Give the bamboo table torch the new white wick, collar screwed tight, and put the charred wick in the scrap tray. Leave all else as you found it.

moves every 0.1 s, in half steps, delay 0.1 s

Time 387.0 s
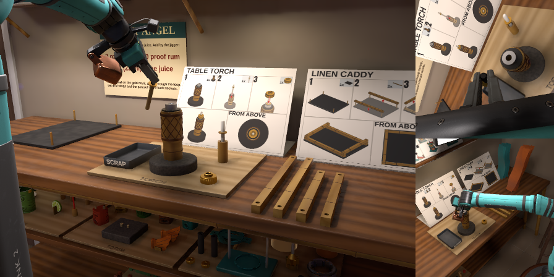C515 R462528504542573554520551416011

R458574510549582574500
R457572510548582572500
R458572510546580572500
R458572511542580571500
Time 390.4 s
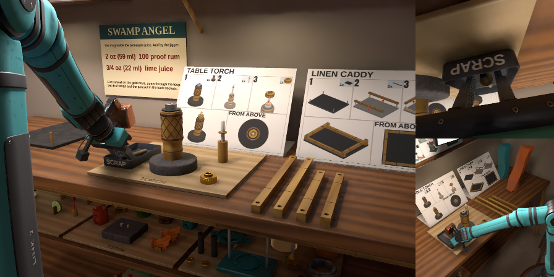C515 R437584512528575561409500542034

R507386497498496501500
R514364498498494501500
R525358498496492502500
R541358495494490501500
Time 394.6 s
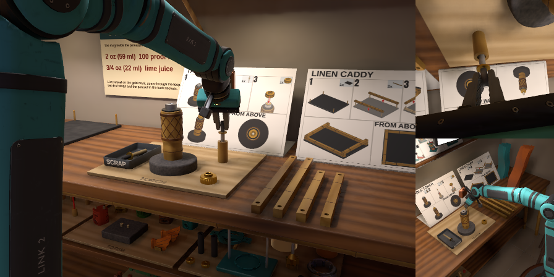C515 R509562512511582556402500519011

R498494498
R498476498
R498454498
R500430498
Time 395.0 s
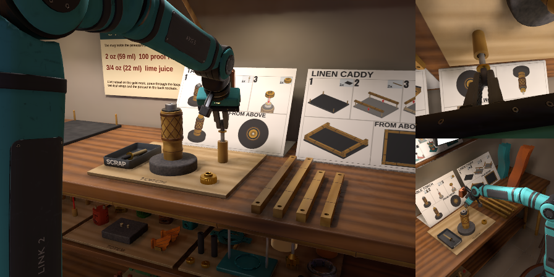C515 R509560512511582556402500519011

R500414498
R498402498
R493392497
R484378493
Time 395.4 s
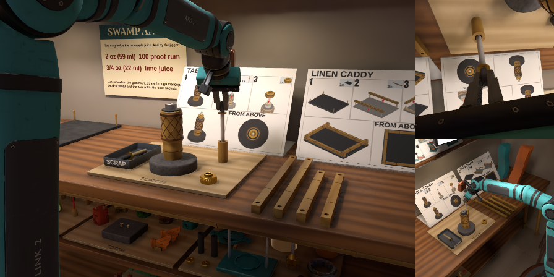C515 R509545512511582556402500519011

R471368489
R449370481
R428380477
R404402468
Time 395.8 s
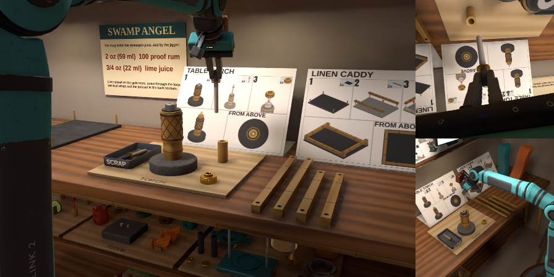C515 R503523510511582556402500519011

R387424463
R382458462
R391482465
R415504472
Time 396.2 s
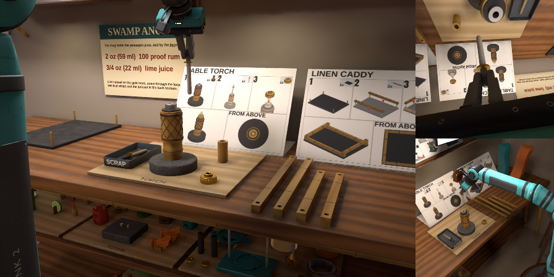C515 R483511504512582556402500520011

R441512479
R469512488
hold
hold
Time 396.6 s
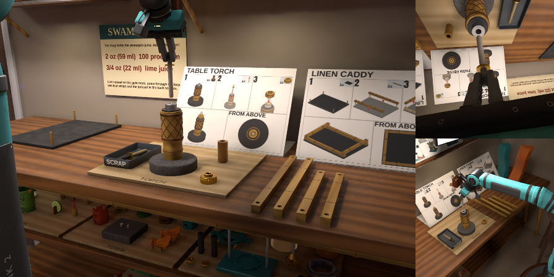C515 R473513501511582556402500519011

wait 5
R499498496
hold
hold
hold
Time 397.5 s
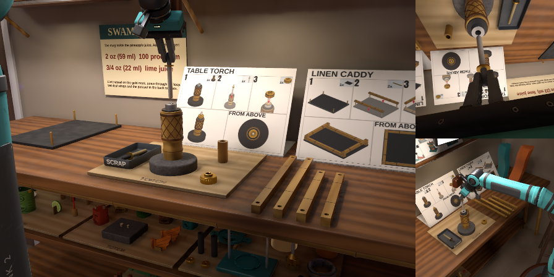C515 R473513500511582556402500519011

R500508498
R500520498
R500526498
R500526498
R500526498
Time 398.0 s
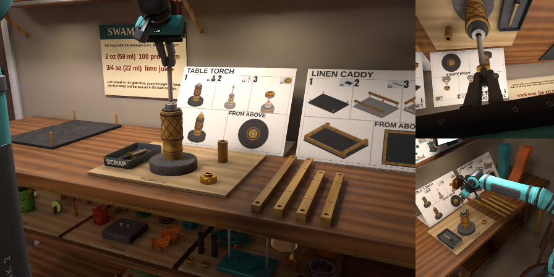C515 R473516500511582556402500519011

R500532498
R500542498
R500552498
R500558498
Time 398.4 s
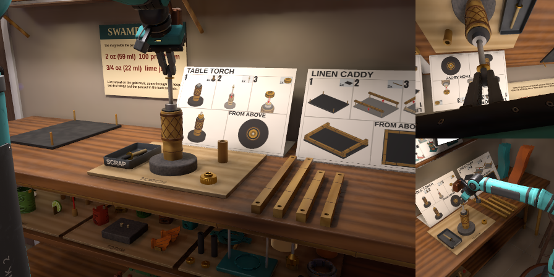C515 R473522501511582556402500519011

R500558498
R500552498
R499544496
R499532496
